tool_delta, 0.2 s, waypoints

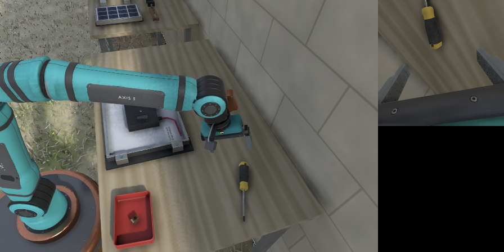R 146 613 454, 38 93 1, -92 37 12, 110. Camera 734, 2 75 66, 100 -3 0

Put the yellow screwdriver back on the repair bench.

done
